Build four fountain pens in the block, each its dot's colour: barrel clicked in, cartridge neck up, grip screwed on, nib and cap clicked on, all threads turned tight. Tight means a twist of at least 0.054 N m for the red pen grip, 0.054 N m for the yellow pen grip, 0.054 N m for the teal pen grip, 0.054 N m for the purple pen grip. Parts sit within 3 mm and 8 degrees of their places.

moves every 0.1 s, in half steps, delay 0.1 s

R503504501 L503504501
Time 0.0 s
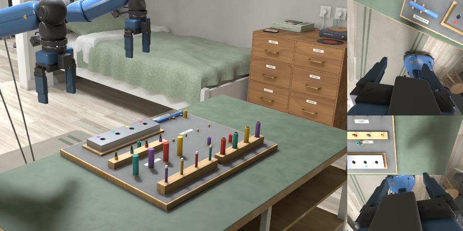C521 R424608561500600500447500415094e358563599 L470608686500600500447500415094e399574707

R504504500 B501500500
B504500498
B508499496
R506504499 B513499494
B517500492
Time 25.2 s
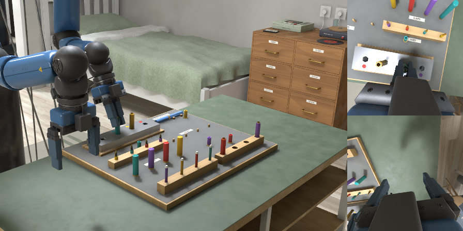C521 R447626503501600500433500426094e386583554 L462643597532590471433500426013e406596687

L503526503
L503520503
L503512503
L503504503
L503498503
hold
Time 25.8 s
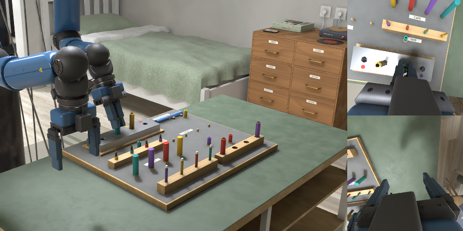C521 R448627502500600500432500426094e386583554 L462644597531591472432500426013e406597687

hold
L498500504
hold
hold
hold
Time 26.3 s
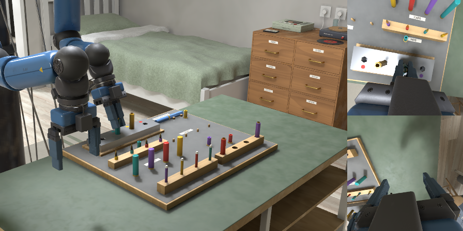C521 R448626502500600500433500426094e386583554 L462644597531591472433500426013e406596687

hold
hold
hold
hold
L500500503500500500519
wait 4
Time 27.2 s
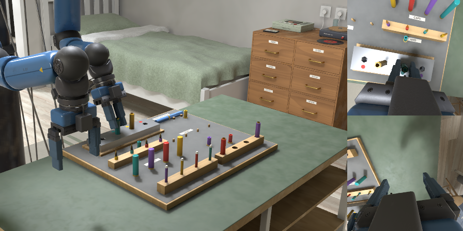C521 R448626502500600500433500426094e386583554 L462644597532591472433500426032e406596687

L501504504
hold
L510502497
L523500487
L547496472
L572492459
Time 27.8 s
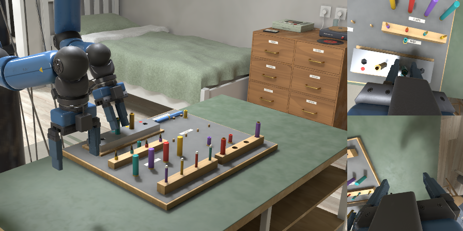C521 R448626503500600500433500426094e386583554 L464644595532591472433500426032e407597685

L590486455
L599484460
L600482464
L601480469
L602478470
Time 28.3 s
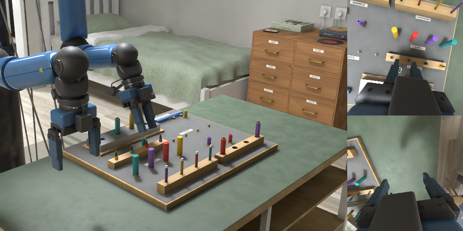C521 R448626502500600500433500426094e386583554 L490639582531591472432500426032e423599660

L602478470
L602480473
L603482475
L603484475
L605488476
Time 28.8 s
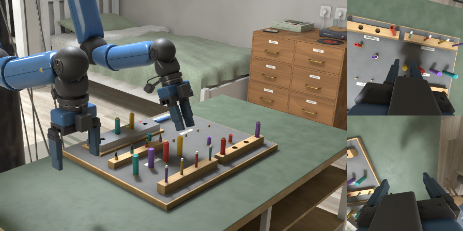C521 R448626502500600500433500426094e386583554 L516634575531591472432500426032e439595647

L599494478
L587502483
L562512488
L535520495
L513518500
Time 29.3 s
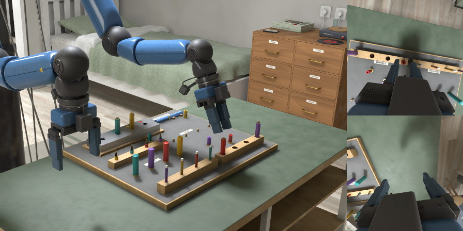C521 R448626502500600500433500426094e386583554 L541633569531591472432500426032e459584636

hold
hold
hold
hold
L500506503
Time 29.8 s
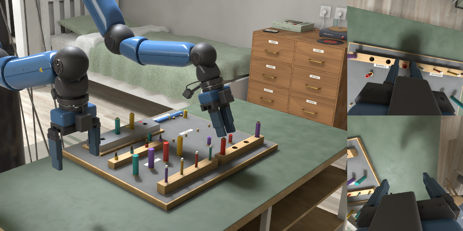C521 R448626502500600500433500426094e386583554 L542635568531591472433500426032e460583635

L498518501
L496532501
L497542503
L498544504
L500532503
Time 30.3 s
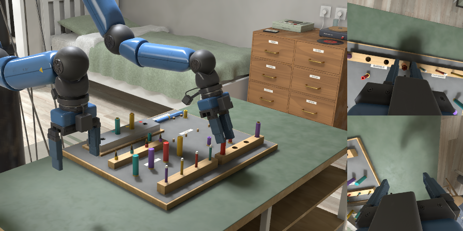C521 R448626502500600500433500426094e386583554 L542642568531591472433500426032e460583635

L500518503
hold
hold
L500500503500500500468
hold
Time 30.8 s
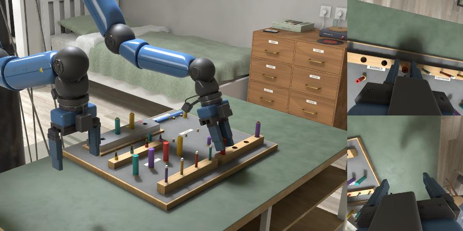C521 R448626502500600500433500426094e386583554 L542646568532591472433500426032e460583635

hold
hold
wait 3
L498502504
L500504503
hold
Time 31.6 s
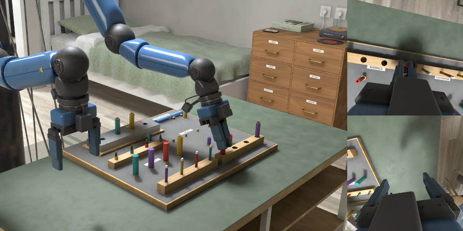C521 R448626502500600500433500426094e386583554 L542646568532591472433501426013e460583635

hold
hold
L501488504
L499468506498500501500
L498446504
L494438508
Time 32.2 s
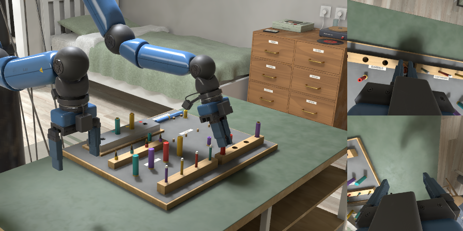C521 R448627502500600500433500426094e386583554 L542643568531591472433500426013e460583635

L473446524
L452460545
L434472562
L422482572
L417490576
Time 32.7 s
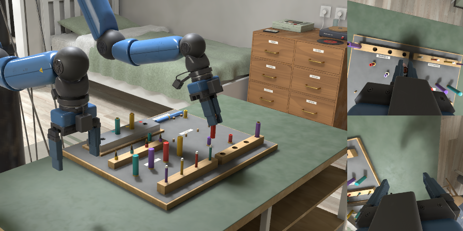C521 R448627502500600500433500426094e386583554 L532629576531591471433500426013e451590642

L417496576
L417500576
L415504576
L415508576
L417512576
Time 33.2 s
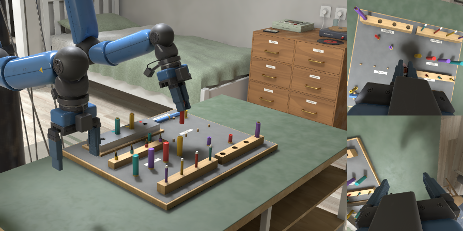C521 R448626502500600500433500426094e386583554 L510627595531590471433500426013e429599659

L419516577
L419520575
L430528566
L442534555
L462532536
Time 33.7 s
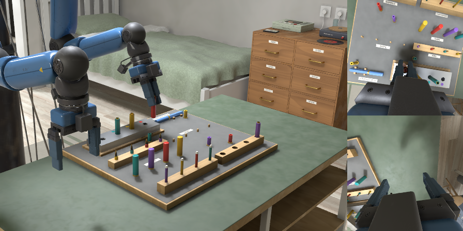C521 R448626502500600500433500426094e386583554 L488631614531591471433500426013e404598675

L482528520
L495518509
L501510504
hold
L501502504
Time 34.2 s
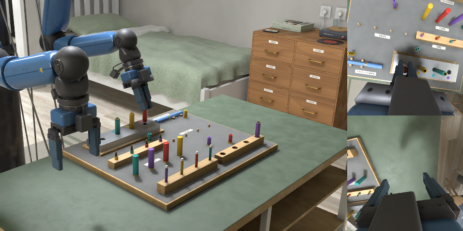C521 R448626502500600500433500426094e386583554 L482637619531591471433500426013e396596679

hold
hold
hold
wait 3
L502502506
hold
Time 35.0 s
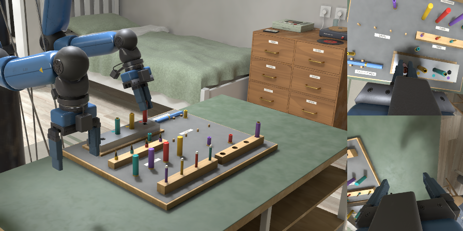C521 R448626502500600500433500426094e386583554 L482637619531591471433500426013e396596679

hold
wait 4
L501506504
L500508503
L500512503
L501518504
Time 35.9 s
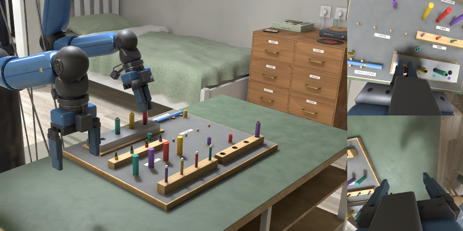C521 R448626502500600500433500426094e386583554 L482638619531591471433500426013e396596679

L501522504
L499526506
L499528506
L501530504
L501528504
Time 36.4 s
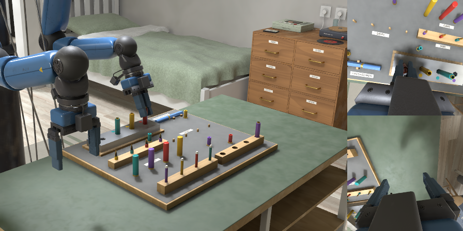C521 R448626502500600500433500426094e386583554 L482643619532590471433500426013e395596679

L501534504
L501532504
hold
L501520504
L501512504
L501506504
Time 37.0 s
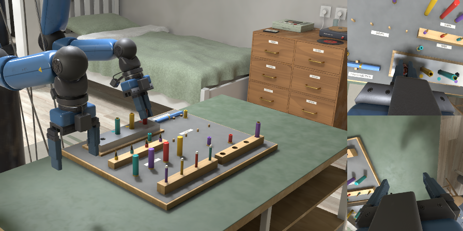C521 R447626503500600500433500426094e386583554 L482644619532590471433500426013e395596679

L501500504
L501498504
hold
hold
L498500504
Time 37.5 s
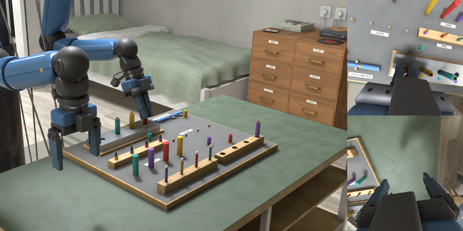C521 R448626502500600500432500426094e386583554 L482644619531591471433500426013e395596679

hold
hold
hold
L499500506500500500519
hold
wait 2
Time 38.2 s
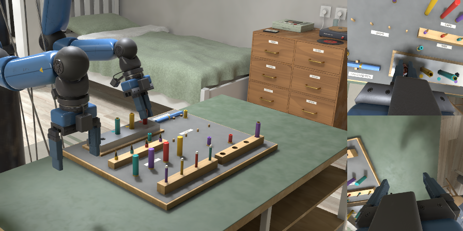C521 R448626502500600500432500426094e386583554 L482644619532590472433500426013e395596679

hold
L501504504
L506504501
L517502489
L535498479
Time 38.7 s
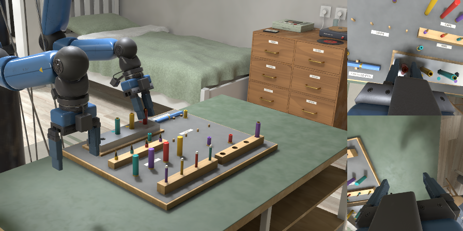C521 R448626502500600500433500426094e386583554 L482644619532591472433500426032e396596679

L561494470
L583492465
L595488468
L600484477
L601482481
